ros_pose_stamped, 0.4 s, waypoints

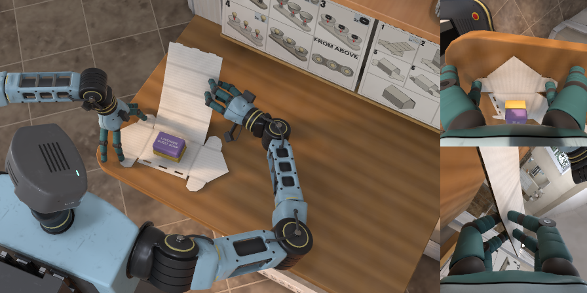R 579 -85 121, 32 95 0, -66 22 71, 0, tips 19 -15 127, 19 -2 123, -19 4 126, -19 -9 128. L 423 99 10, -1 -23 -97, 100 -3 0, 112, tips 19 89 118, 19 -89 117, -19 -66 131, -19 66 130. Camera -253 -534 1582, 41 22 -88, 38 -92 -5
right_pose: {position: {x: 0.5792, y: -0.0853, z: 0.1210}, orientation: {x: -0.157, y: 0.689, z: 0.603, w: 0.371}}
right_gripper: {position: 0.0000}
right_thumb: {thumb_x: 0.0186, thumb_y: -0.0150, thumb_z: 0.1274}
right_index: {index_x: 0.0186, index_y: -0.0024, index_z: 0.1231}
right_middle: {middle_x: -0.0186, middle_y: 0.0042, middle_z: 0.1262}
right_ring: {ring_x: -0.0186, ring_y: -0.0087, ring_z: 0.1278}
left_pose: {position: {x: 0.4232, y: 0.0987, z: 0.0099}, orientation: {x: 0.711, y: 0.693, z: -0.083, w: 0.080}}
left_gripper: {position: 0.1117}
left_thumb: {thumb_x: 0.0186, thumb_y: 0.0895, thumb_z: 0.1175}
left_index: {index_x: 0.0186, index_y: -0.0892, index_z: 0.1170}
left_middle: {middle_x: -0.0186, middle_y: -0.0663, middle_z: 0.1308}
left_ring: {ring_x: -0.0186, ring_y: 0.0664, ring_z: 0.1304}

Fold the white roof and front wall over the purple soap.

right_pose: {position: {x: 0.5566, y: -0.0878, z: 0.1352}, orientation: {x: -0.256, y: 0.607, z: 0.621, w: 0.426}}
right_thumb: {thumb_x: 0.0186, thumb_y: -0.0013, thumb_z: 0.1206}
right_index: {index_x: 0.0186, index_y: -0.0179, index_z: 0.1128}
right_middle: {middle_x: -0.0186, middle_y: -0.0218, middle_z: 0.1081}
right_ring: {ring_x: -0.0186, ring_y: 0.0222, ring_z: 0.1073}
left_pose: {position: {x: 0.4228, y: 0.0994, z: 0.0044}, orientation: {x: 0.712, y: 0.693, z: -0.084, w: 0.073}}
left_thumb: {thumb_x: 0.0186, thumb_y: 0.0896, thumb_z: 0.1173}
left_index: {index_x: 0.0186, index_y: -0.0887, index_z: 0.1178}
left_middle: {middle_x: -0.0186, middle_y: -0.0604, middle_z: 0.1330}
left_ring: {ring_x: -0.0186, ring_y: 0.0594, ring_z: 0.1329}
